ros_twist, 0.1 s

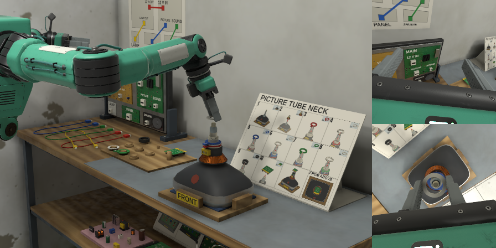R 509 -578 263, 32 -15 -94, -43 -90 0, 43. L 556 259 398, 85 -52 -10, -52 -85 -2, 110. Base. Camera -538 -1754 637, 61 76 -25, 78 -62 0

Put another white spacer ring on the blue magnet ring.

right_twist: {linear: {x: -0.006, y: 0.006, z: -0.017}, angular: {x: 0.00, y: 0.00, z: 0.00}}
right_gripper: {position: 0.033}
left_twist: {linear: {x: 0.000, y: 0.000, z: 0.000}, angular: {x: 0.00, y: 0.00, z: 0.00}}
left_gripper: {position: 0.110}
cmd_vel: {linear: {x: 0.000, y: 0.000}, angular: {z: 0.00}}
